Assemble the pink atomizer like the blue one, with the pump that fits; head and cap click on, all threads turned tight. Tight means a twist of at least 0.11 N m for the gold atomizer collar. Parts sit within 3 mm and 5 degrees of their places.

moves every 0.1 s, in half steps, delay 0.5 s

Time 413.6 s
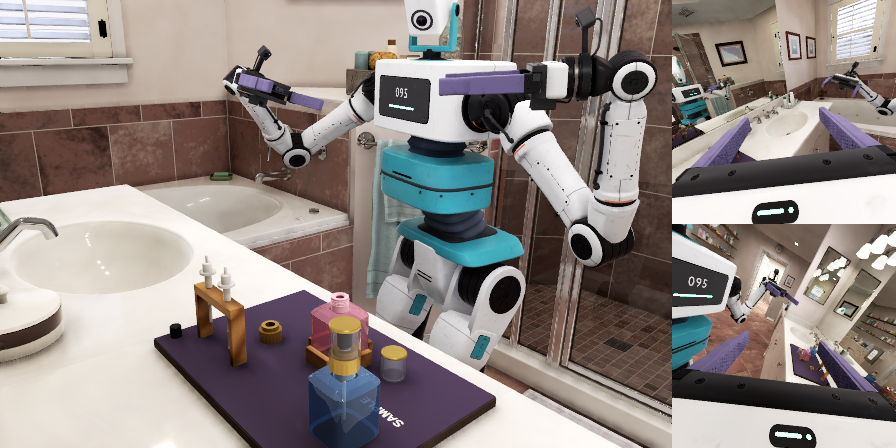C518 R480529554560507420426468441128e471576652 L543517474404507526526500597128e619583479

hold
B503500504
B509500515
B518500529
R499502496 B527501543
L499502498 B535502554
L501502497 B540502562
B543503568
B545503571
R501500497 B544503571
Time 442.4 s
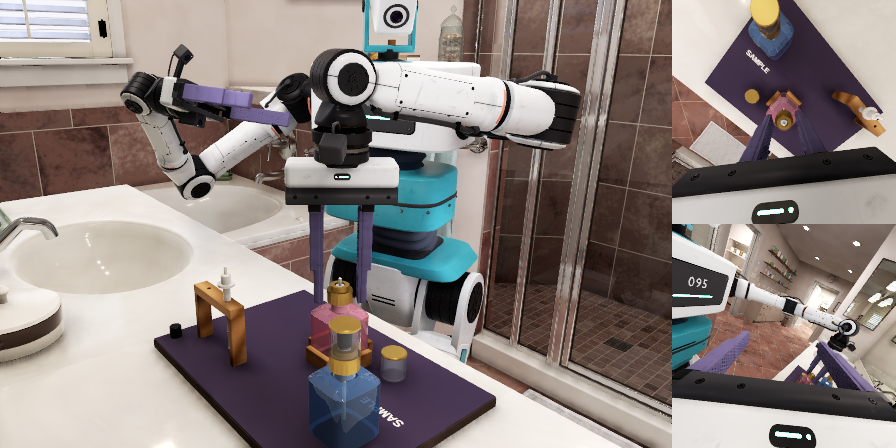C518 R474529481592507461465468412128e418576562 L502579406500600500401500487041e570525436

L500500500500400500500
L500500500500438500500
L500500500502478499500
hold
L500500500500500500500
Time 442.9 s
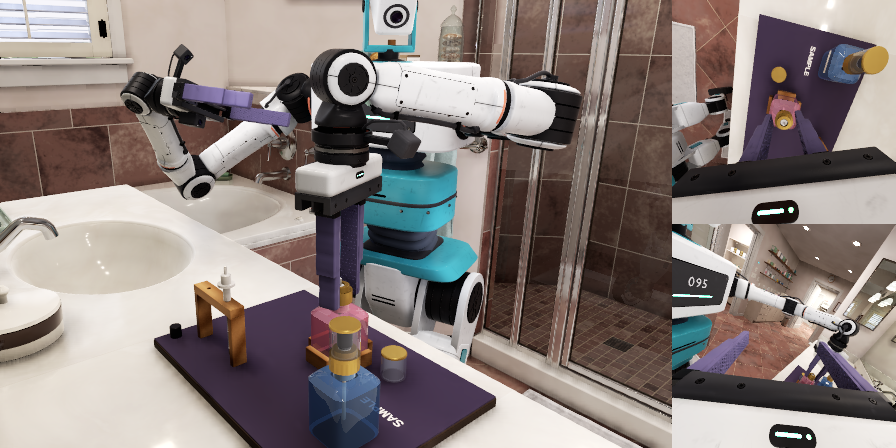C518 R474529481592507461465468412128e418576562 L502579406500600500459500409041e570525436

hold
hold
L500500500500546500500
L500500500500592500500
L500500500500606500500
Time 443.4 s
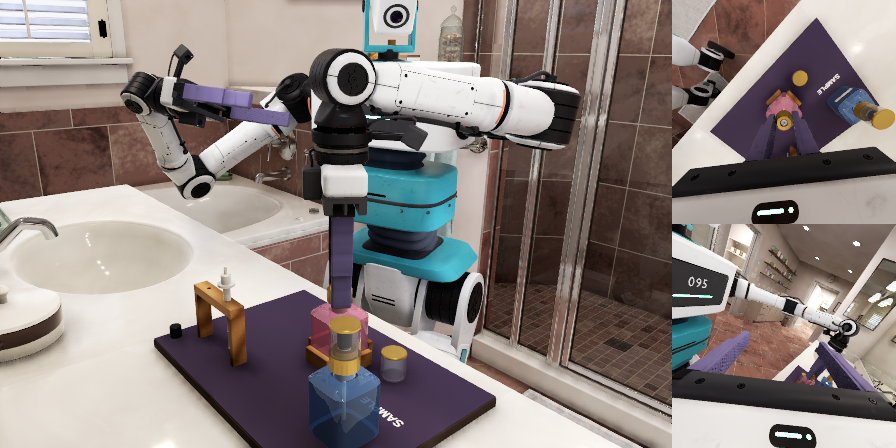C518 R474529481592507461465468412128e418576562 L502579406500600500507500400030e570525436

L500500500500606500500
L500500500500608500500
L500500500500608500500
L500500500500608500500
L500500500500608500500
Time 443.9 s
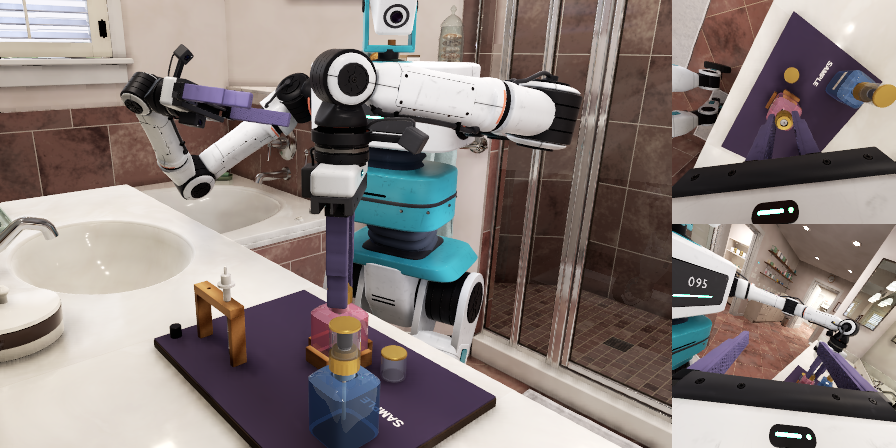C518 R474529481592507461465468412128e418576562 L502579406500600500473500404030e570525436

L500500500500608500500
L500500500500608500500
L500500500500608500500
L500500500500608500500
L500500500500608500500
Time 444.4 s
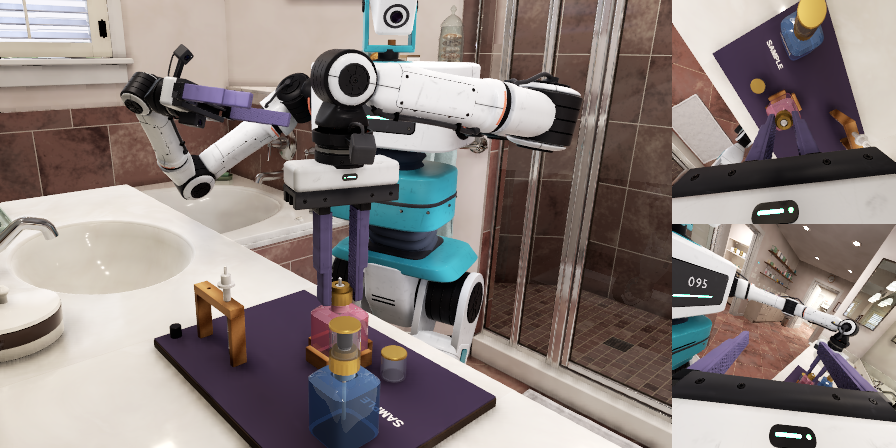C518 R474529481592507461465468412128e418576562 L502579406500600500404500473030e570525436

L500500500500608500500
L500500500500608500500
L500500500500608500500
L500500500500608500500
L500500500500608500500
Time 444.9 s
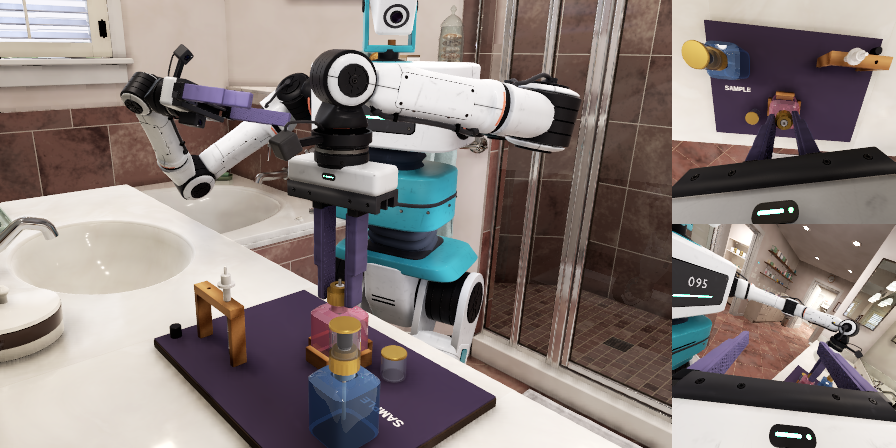C518 R474529481592507461465468412128e418576562 L502579406500600500420500560030e570525436

L500500500500608500500
L500500500500608500500
L500500500500608500500
L500500500500608500500
L500500500501606502500
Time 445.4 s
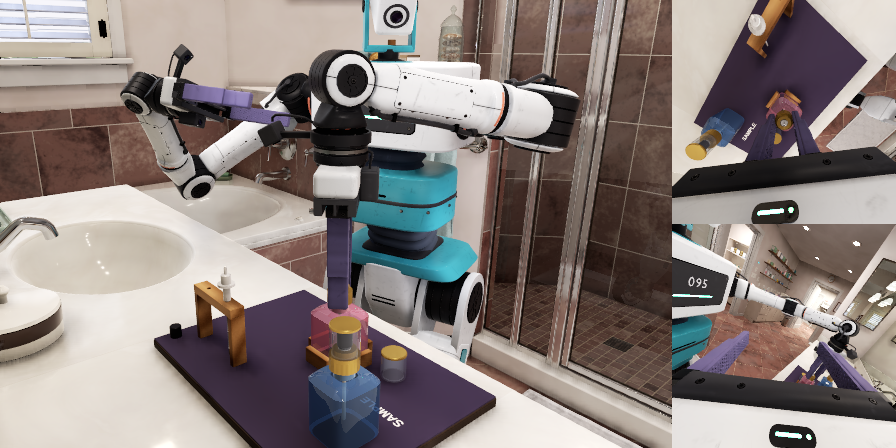C518 R474529481592507461465468412128e418576562 L502579406500600500521500598030e570526436

L500500500501606502500
L500500500500608500500
L500500500500608500500
L500500500500608500500
L500500500501600502511
